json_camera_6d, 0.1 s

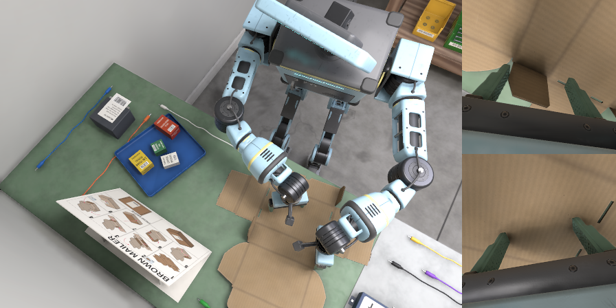R 196 185 1242, 5 41 91, -99 13 -1, 99. L 283 317 1137, 4 44 90, 15 -89 43, 87. Base. Camera 1232, -5 -41 -91
{"right": {"position": [0.196, 0.185, 1.242], "rotation": [0.125, 0.903, -0.411, -0.991, 0.133, -0.009], "gripper": 0.099}, "left": {"position": [0.283, 0.317, 1.137], "rotation": [-0.988, -0.117, 0.103, 0.150, -0.890, 0.431], "gripper": 0.087}, "base": [0.000, 0.000, 0.000]}

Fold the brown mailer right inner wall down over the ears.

{"right": {"position": [0.197, 0.192, 1.258], "rotation": [0.125, 0.906, -0.403, -0.991, 0.131, -0.012], "gripper": 0.100}, "left": {"position": [0.287, 0.301, 1.127], "rotation": [-0.988, -0.116, 0.105, 0.149, -0.898, 0.413], "gripper": 0.086}, "base": [0.000, 0.000, 0.000]}
